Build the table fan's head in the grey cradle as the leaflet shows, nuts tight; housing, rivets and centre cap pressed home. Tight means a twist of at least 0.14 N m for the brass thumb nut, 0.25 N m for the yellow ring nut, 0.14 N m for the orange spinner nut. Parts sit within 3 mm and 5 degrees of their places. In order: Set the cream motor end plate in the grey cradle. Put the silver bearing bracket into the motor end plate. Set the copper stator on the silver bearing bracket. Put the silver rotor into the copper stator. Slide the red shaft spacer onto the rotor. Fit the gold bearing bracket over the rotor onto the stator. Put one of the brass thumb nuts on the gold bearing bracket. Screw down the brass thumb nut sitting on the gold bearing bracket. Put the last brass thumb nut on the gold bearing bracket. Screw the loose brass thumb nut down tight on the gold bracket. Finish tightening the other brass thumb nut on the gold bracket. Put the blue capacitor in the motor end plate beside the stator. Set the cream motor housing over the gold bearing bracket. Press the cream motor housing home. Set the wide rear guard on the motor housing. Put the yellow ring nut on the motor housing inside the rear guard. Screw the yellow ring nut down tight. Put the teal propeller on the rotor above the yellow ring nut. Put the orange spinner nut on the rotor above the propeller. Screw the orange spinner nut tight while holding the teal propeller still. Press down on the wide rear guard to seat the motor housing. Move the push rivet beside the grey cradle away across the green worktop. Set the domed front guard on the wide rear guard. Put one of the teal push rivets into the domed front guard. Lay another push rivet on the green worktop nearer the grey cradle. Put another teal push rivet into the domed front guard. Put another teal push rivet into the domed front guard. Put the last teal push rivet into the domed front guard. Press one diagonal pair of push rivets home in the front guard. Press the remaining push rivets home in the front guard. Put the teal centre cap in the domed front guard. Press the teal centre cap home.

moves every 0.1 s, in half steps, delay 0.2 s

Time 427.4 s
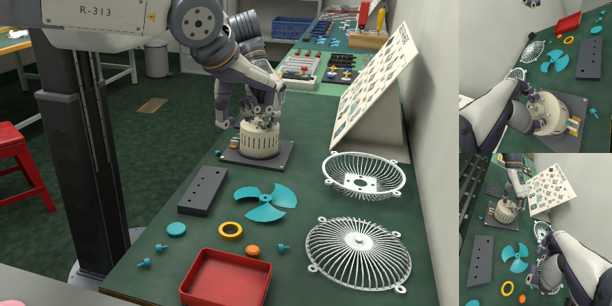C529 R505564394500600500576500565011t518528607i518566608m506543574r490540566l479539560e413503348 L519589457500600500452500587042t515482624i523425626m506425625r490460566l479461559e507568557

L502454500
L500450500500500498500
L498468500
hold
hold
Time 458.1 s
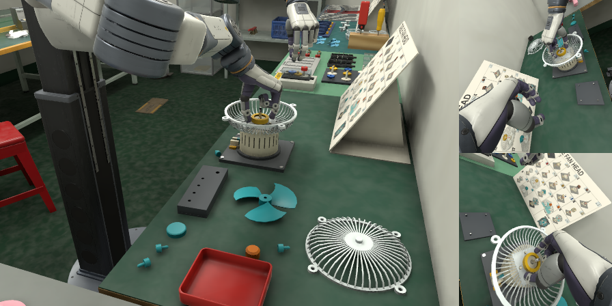C529 R519587457499600500594500534030t516515624i515577625m506544570r490541562l478539557e471521371 L547565516500600500481500598024t515473624i524434626m507433625r490459566l479461560e499529607

R500500500500478500500r500500501e497480494
R500500500500440502500l501500501
R500500500500418502500
R502498500502426500500e508420497
R500498500502440500500
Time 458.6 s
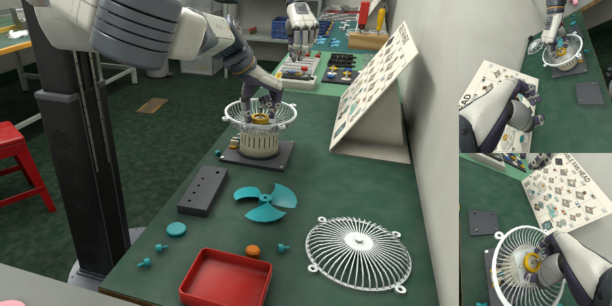C529 R519587458499600500586501550030t516516624i515577625m506544574r490540566l478539559e471517369 L547565517500600499481500598024t515473624i524434626m507433625r490459566l479461560e499529607

R500498498500446500500
R502500498500448500500
R504500500502448500500e504508504
R502500502502448500500e493560493
R498500500502446500500e489582491
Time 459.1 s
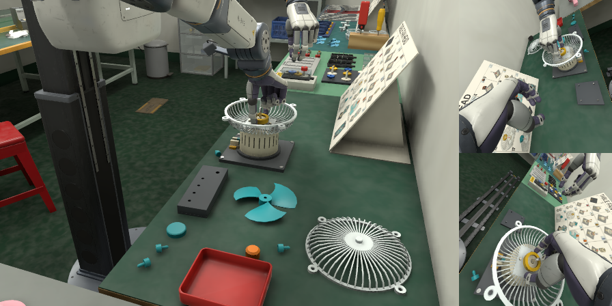C529 R519586457499600499547501588030t515516624i515577625m506544574r490540566l479539559e474500372 L547565517500600500481500598024t515473624i524434626m507433625r490459566l479461560e499529607

R498500498500442500500e496584504
R500502498500424500500
R500502500500404500500
R500500502500392500500
R500500504500396500500
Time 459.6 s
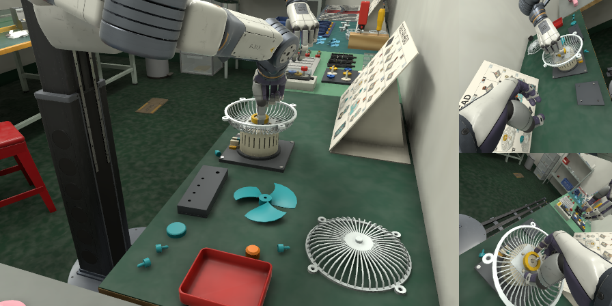C529 R519586457499600500496500600030t515516624i515577625m506544574r490540566l479539559e474517372 L547564516500600500481500598024t515473624i524434626m507433625r490459566l479461560e499529607

R503500506500430500500
R503500506
R500500502
hold
R500500500
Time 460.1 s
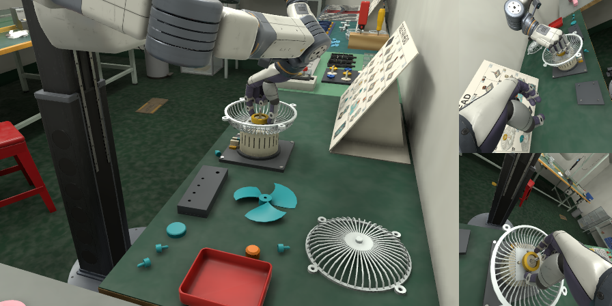C529 R519586458500600501434499575030t515516624i515577625m506544574r490540566l479539559e484522385 L547565517500600500481500598024t515473624i524434626m507433625r490459566l479461560e499529607

Rt499505500i500495500
hold
Rt500505500i500495500
Rt500501500i500495500
Rt500499500i500495500
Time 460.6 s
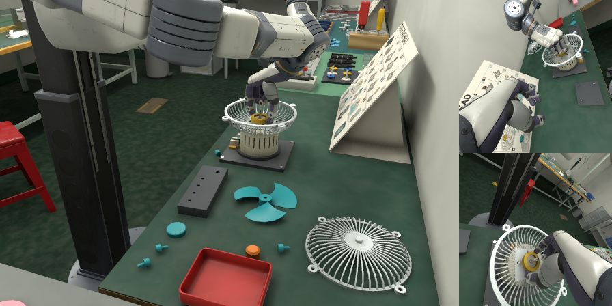C529 R519586458500600500434500575025t515519624i515574625m506544574r490540566l479539559e484522385 L547565517500600499481500598024t515473624i524434626m507433625r490459566l479461560e499529607

Rt500504499i500496499
Rt501511498i501491498m500500497r500500497l500500498
Rt501517497i502486497
Ri502486497m500500497r500500497l501500497
R500502500t501517497i502485497m500500497r500500497l501501497
R500506500500506500500m500500497r500500497
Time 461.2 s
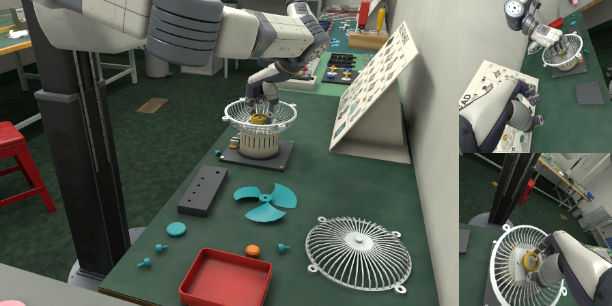C529 R519586458500600500434500575022t515521624i515571625m506544572r490540564l479539558e484522385 L547565516500600500481500598024t515473624i524434626m507433625r490459566l479461560e499529607

R500506500500536500500m500500497r500500497l500500498e484496476
R500506498498570500500m500500497r500500497l500500498
R500504498500590500500
R500504498502592500500m500500497r500501497l500501498e452482442
R500506500502588498500
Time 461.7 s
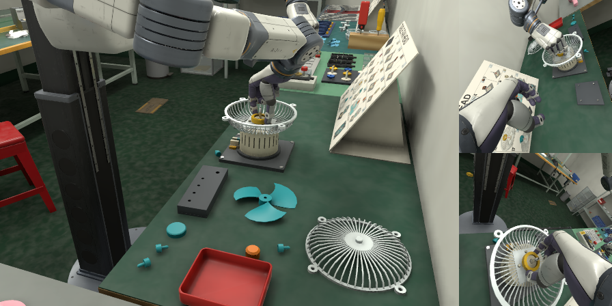C529 R519587458500600499462501592022t514521624i516571625m506544567r490540560l479540554e481521381 L547565517500600499481501598024t515473624i524434626m507433625r490459566l479461560e499529607

R500506500500586498500t504516497m500500497l500501498e472452465
R500504500500578500500
R500506500502568500500m500501498r499501499l500501499e495448490
R498506500502562500500
R496506500500564500500
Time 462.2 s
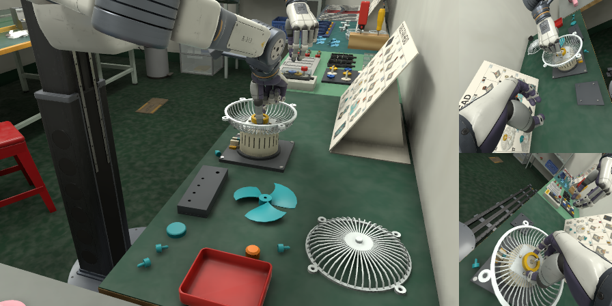C529 R520587458500600499533501594022t513520624i516570625m507544564r490541557l478541551e472512370 L547565516500600499481501598024t515473624i524434626m507433625r490459566l479461560e499529607

R496506502500568500500t505517497r500501499
R498504502500572500500
R498504502502582500500
R498504502502590500500e508568521
R498504504500596498500t506517496
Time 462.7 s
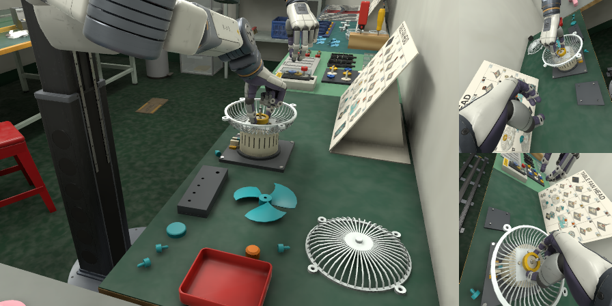C529 R519587457500600499580501561022t513520624i515570625m506545563r490542556l478542551e470515368 L547565516500600500481500598024t515473624i524434626m507433625r490459566l479461560e499529607

R498504504500596498500e540556556
R499504506500594500500
R501504506500594500500
R501504506500594500500e542552582
R499504506500590500500e542534578
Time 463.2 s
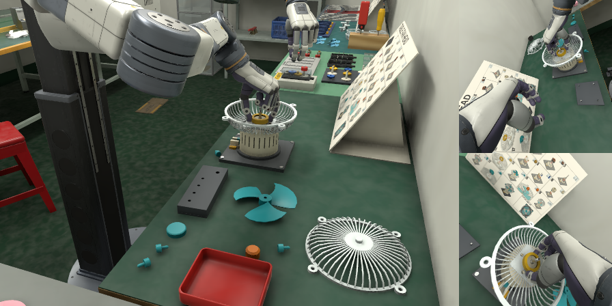C529 R519587457500600500599500483022t513520624i515570625m506545563r490542556l478542551e476530378 L547565516500600500481500598024t515473624i524434626m507433625r490459566l479461560e499529607

R499502506498558500500t508517497r500501500e533508553
R501498506498524500500t506513498i501489498
R502498504t501504499i500496499r500500499e509490509
R502500502500502502500t498498500i500501500r500499500e504492504
Rt499496500i501503500
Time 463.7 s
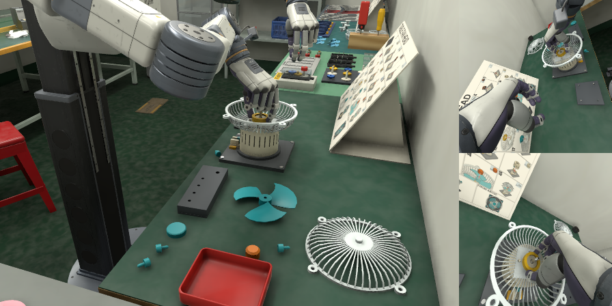C529 R519587458501600500578499438022t514521624i515571625m506545563r490543556l478542551e484536392 L547565516500600500481500598024t515473624i524434626m507433625r490459566l479461560e499529607

Rt500495500i501504500
R500500502t501496500i501505500m500499505r500499504l501498502
Rt502498500i500504500m500499506l500499503
Rm500500506r500499507l501498506
Rm500500506l500499504
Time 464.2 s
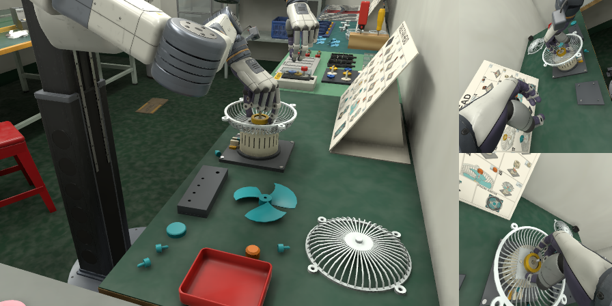C529 R519587458500600500578500437030t513515624i516577625m506544565r490541558l478541552e484535392 L547565517500600499481500598024t515473624i524434626m507433625r490459566l479461560e499529607

Rm500500505r500499504
Rm500499504r500500502l500500502
Rr500500502
Rm500500501r500500502
Rl500500501
R500500500500478500500
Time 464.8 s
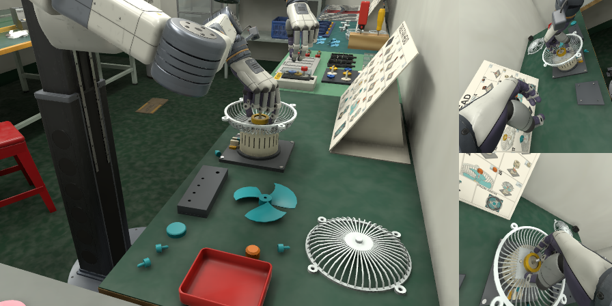C529 R519587458500600500578500437031t515515624i515578625m506543574r490540565l478539558e484535392 L547565517500600500481500598024t515473624i524434626m507433625r490459566l479461560e499529607

R500502500500438500500
R500502498500408500500l501500501e466448423
R498500498500396500500
R498500498500392500500e450442421
R498500500502392500500
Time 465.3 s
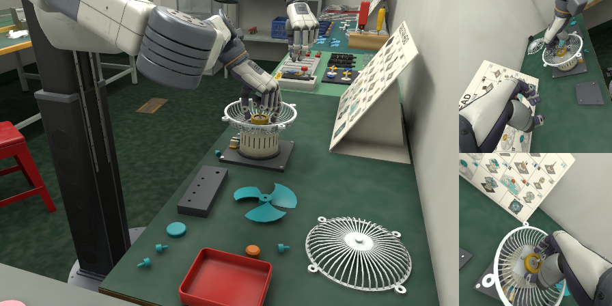C529 R519587458500600499597500477031t515515624i515578625m506544574r490540566l479539559e481530384 L547565517500600499481501598024t515473624i524434626m507433625r490459566l479461560e499529607

R500500500502396502500e461438448
R500500500502400502500
R500498500502410500500e499418490
R500498500502428500500e515412509 Le500500500
R502498500502444500500
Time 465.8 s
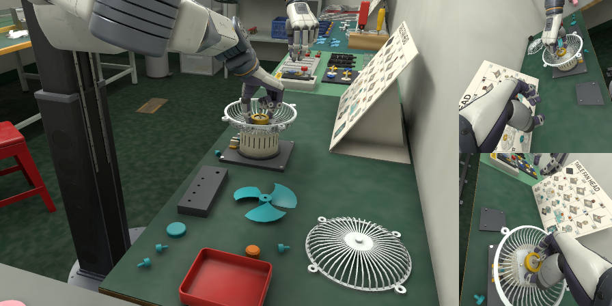C529 R518587458499600499578501563031t515515624i515578625m506544574r490540566l479539560e472514370 L547565516500600500481500598024t515473624i524434626m507433625r490459566l479461560e499529607

R502498500502450500500
R504500498500452500500e516468519
R504498498500450500500e500528498
R500500500500444502500e488580485
R498500500502442502500e484598485
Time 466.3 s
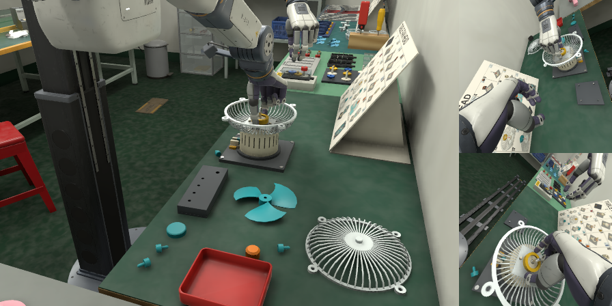C529 R519587458500600499539501592031t515515624i515578625m506544574r490540566l479539560e476497374 L547565517500600499481500598024t515473624i524434626m507433625r490459566l479461560e499529607

R498500500502434500500e496588502
R500502500500418500500
R500500502498402500500
R502500502500396500500
R500500502500410500500e550506563
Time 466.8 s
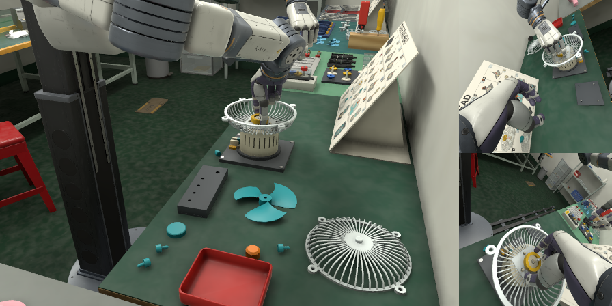C529 R519587458500600500479500598031t515515624i515578625m506544574r490540566l479539560e475517374 L547565516500600500481500598024t515473624i524434626m507433625r490459566l479461560e499529607

R500500504498448500500
R502500504498482500500
R500502502
hold
Rt500504500i499496500
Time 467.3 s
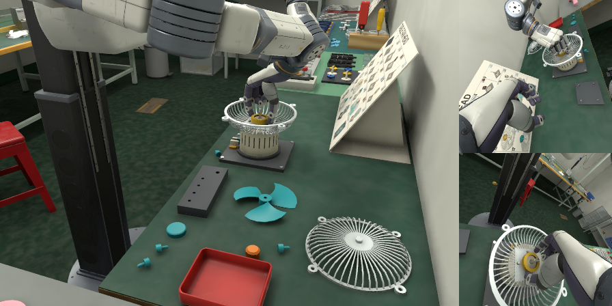C529 R519587459500600500434500575031t515515624i515578625m506544574r490540566l479539560e485520385 L547565517500600500481500598024t515473624i524434626m507433625r490459566l479461560e499529607

Rt500505500i499495500
Ri500495500
Rt500504500i500494500
Rt500499500i500494500
Ri500494500
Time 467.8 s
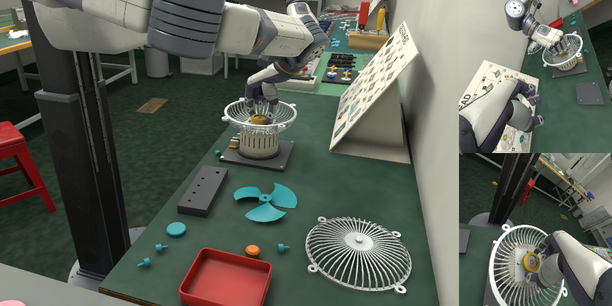C529 R519587459500600500434500576025t515518624i515574626m506544574r490540566l479539560e485520386 L547565517500600500481500598024t515473624i524434626m507433625r490459566l479461560e499529607

Rt501505500i501495499
Rt501512498i502490497m500500497r500500497l500500498
Rt501517497i502485496
R500502500m500500497r500500497l500500497
R500504500500502500500t501516497i502484496m500500497r500500497l501500497
R500504500500528500500m500500497r500500497
R502504498500564500500m500500497r500500497l501501498
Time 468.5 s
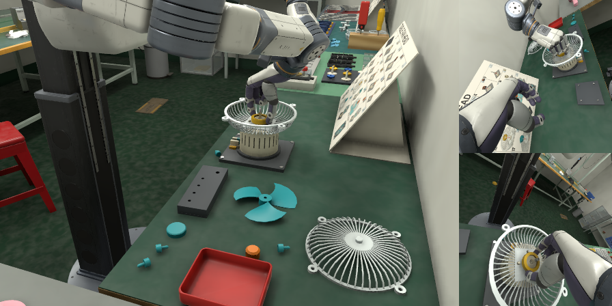C529 R519587459500600500435500576022t515520624i515570625m507544571r490540563l479540557e485520386 L547565517500600500481500598024t515473624i524434626m507433625r490459566l479461560e499529607

R502504498500588500500m500500497r500500497l500500498e454492442
R502504498500594500500
R500504498502590500500t504515497m500500497r500501497l500500498e461470454
R500504498502584498500e472452465
R502504498500576498500t505516497m500500497l500501498
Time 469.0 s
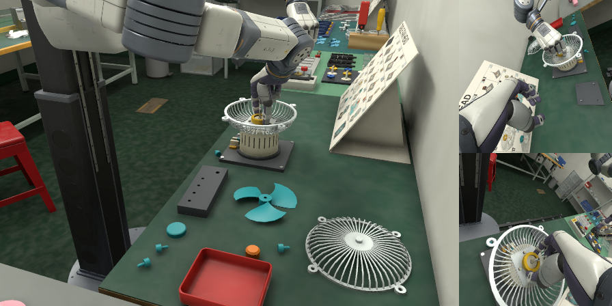C529 R519587458500600499481501598022t513520624i516570625m507544567r490540559l479540554e477518376 L547564516500600499481500598024t515473624i524434626m507433625r490459566l479461560e499529607

R504504498500568500500e497438492
R508504497502562500500t509517497m500501498r499501499l500501499
R510504497502560498500
R510504495500566498500t513518497i498486496r499501499l500501499
R511504493500572498500t507518497r500501499
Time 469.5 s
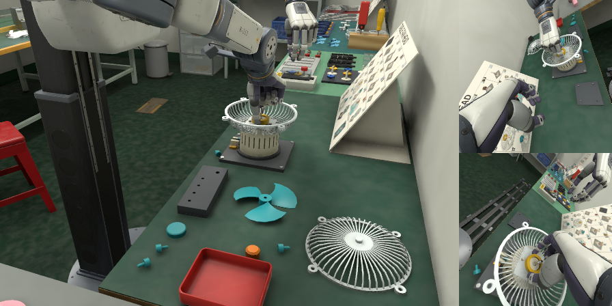C529 R518587459499600499542501591023t508519624i519569625m507544563r490541557l479541552e474505371 L546564517500600499481501598024t515473624i524434626m507433625r490459566l479461560e499529607

R511506491500580498500t501517497r500502499e487566493
R511506489500590498500t496514497
R511508489498596498500
R509510487498600498500e526566540
R509512485498600500500t507513498i500493499e535558553
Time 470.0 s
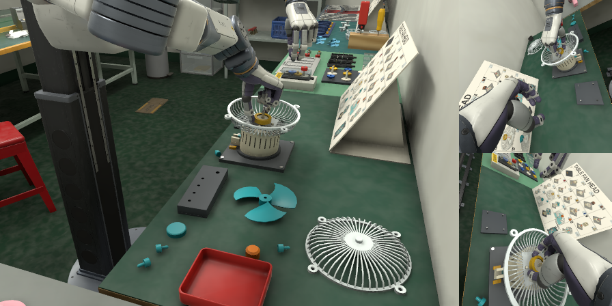C529 R518586459499600501587500550016t509523623i518563623m507545563r490543556l478542551e472516370 L546564517500600499481501598024t515473624i524434626m507433625r490459566l479461560e499529607

R506514483498600500500e540554562
R504516483498598500500t511513499i499496500e539554570
R502516484498600500500e536554575
R503516486498582500500t510508500i498506503m500500501e530532563
R501512486496548500500t509508499i498504502r500499501l500500501e522504536
